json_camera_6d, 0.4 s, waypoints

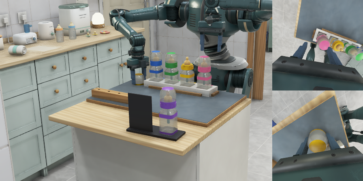R 14 -50 2068, 4 96 29, 78 -21 59, 57. L 333 -188 1805, 0 97 24, -87 -12 49, 68. Base. Camera 1401, -4 -95 -30
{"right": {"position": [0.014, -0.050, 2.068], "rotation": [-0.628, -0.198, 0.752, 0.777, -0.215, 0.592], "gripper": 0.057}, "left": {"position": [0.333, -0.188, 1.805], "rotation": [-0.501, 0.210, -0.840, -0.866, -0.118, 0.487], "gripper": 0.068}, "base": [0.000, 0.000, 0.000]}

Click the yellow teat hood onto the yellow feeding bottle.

{"right": {"position": [0.013, -0.074, 2.061], "rotation": [-0.588, -0.209, 0.781, 0.807, -0.204, 0.554], "gripper": 0.051}, "left": {"position": [0.408, -0.189, 1.765], "rotation": [-0.356, 0.277, -0.892, -0.934, -0.073, 0.350], "gripper": 0.068}, "base": [0.000, 0.000, 0.000]}
